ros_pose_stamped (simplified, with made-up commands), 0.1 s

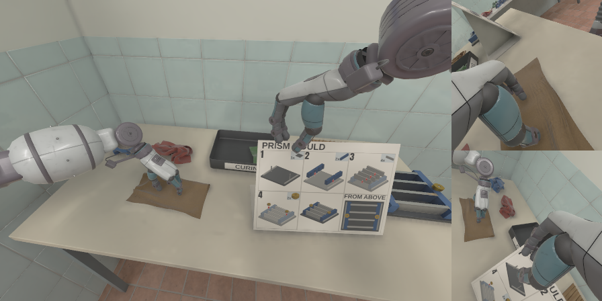R 555 -106 342, 0 0 -100, 78 62 0, 25, tips 21 35 153, 29 81 155, 6 81 155. L 623 273 21, 0 0 -100, 14 99 0, 42, tips 22 -15 153, 21 -101 155, 9 -54 93. Base. Head 6 40. Camera 211 8 588, 76 7 -64, 10 -100 0
right_pose: {position: {x: 0.5546, y: -0.1061, z: 0.3418}, orientation: {x: -0.433, y: -0.901, z: 0.001, w: 0.002}}
right_gripper: {position: 0.0251}
right_thumb: {thumb_x: 0.0214, thumb_y: 0.0352, thumb_z: 0.1529}
right_index: {index_x: 0.0294, index_y: 0.0808, index_z: 0.1545}
right_middle: {middle_x: 0.0059, middle_y: 0.0806, middle_z: 0.1545}
left_pose: {position: {x: 0.6230, y: 0.2732, z: 0.0212}, orientation: {x: -0.071, y: -0.997, z: 0.001, w: 0.002}}
left_gripper: {position: 0.0422}
left_thumb: {thumb_x: 0.0216, thumb_y: -0.0149, thumb_z: 0.1534}
left_index: {index_x: 0.0211, index_y: -0.1007, index_z: 0.1549}
left_middle: {middle_x: 0.0086, middle_y: -0.0543, middle_z: 0.0931}
base: {forward: 0.0000, left: 0.0000, turn_left: 0.000}
head: {pan: 0.098, tilt: 0.699}

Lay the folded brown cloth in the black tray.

right_pose: {position: {x: 0.5546, y: -0.1062, z: 0.3420}, orientation: {x: -0.433, y: -0.901, z: 0.001, w: 0.002}}
right_gripper: {position: 0.0252}
right_thumb: {thumb_x: 0.0215, thumb_y: 0.0350, thumb_z: 0.1530}
right_index: {index_x: 0.0294, index_y: 0.0812, index_z: 0.1548}
right_middle: {middle_x: 0.0057, middle_y: 0.0811, middle_z: 0.1551}
left_pose: {position: {x: 0.6234, y: 0.2730, z: 0.0189}, orientation: {x: -0.071, y: -0.997, z: 0.000, w: 0.002}}
left_gripper: {position: 0.0424}
left_thumb: {thumb_x: 0.0212, thumb_y: -0.0150, thumb_z: 0.1534}
left_index: {index_x: 0.0210, index_y: -0.1009, index_z: 0.1549}
left_middle: {middle_x: 0.0086, middle_y: -0.0543, middle_z: 0.0925}
base: {forward: 0.0001, left: 0.0000, turn_left: 0.000}
